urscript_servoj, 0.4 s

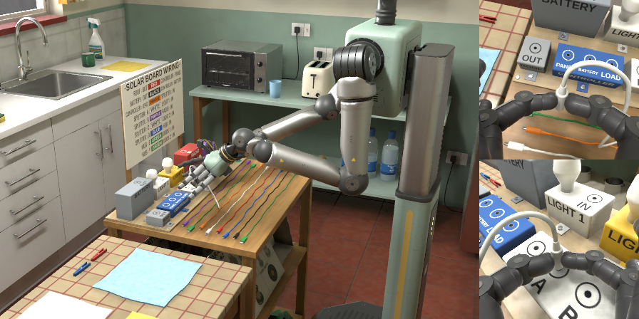R joints 35 -5 -50 43 -15 2 108, 674 195 67, 56 74 -36, 80 -60 1, 5, tips 0 -14 129, 23 78 145, 0 9 132, -23 78 145. L joints -10 4 17 119 -12 -63 105, 544 379 152, 70 18 -69, 25 -97 0, 5, tips 0 14 129, 23 -77 145, 0 -9 131, -23 -79 145. Torso joints 851. Base. Camera -406 1880 947, 43 -82 -37, -89 -46 1
servoj([0.6090, -0.0832, -0.8647, 0.7550, -0.2547, 0.0400, 1.8886]) # right
rq_move(245) # right
set_thumb([0.000, -0.014, 0.129]) # right
set_index([0.023, 0.078, 0.145]) # right
set_middle([0.000, 0.009, 0.132]) # right
set_ring([-0.023, 0.078, 0.145]) # right
servoj([-0.1777, 0.0642, 0.2942, 2.0808, -0.2147, -1.1021, 1.8263]) # left
rq_move(244) # left
set_thumb([0.000, 0.014, 0.129]) # left
set_index([0.023, -0.077, 0.145]) # left
set_middle([0.000, -0.009, 0.131]) # left
set_ring([-0.023, -0.079, 0.145]) # left
set_torso([0.851])
set_base([0.000, 0.000, 0.0000])

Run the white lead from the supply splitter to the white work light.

servoj([0.6140, -0.0928, -0.8666, 0.7163, -0.2529, 0.0594, 1.8817]) # right
rq_move(255) # right
set_thumb([0.000, 0.001, 0.119]) # right
set_middle([0.000, -0.016, 0.113]) # right
servoj([-0.1755, 0.0648, 0.2935, 2.0788, -0.2142, -1.1030, 1.8262]) # left
rq_move(255) # left
set_thumb([0.000, 0.007, 0.125]) # left
set_index([0.023, -0.077, 0.146]) # left
set_middle([0.000, 0.001, 0.125]) # left
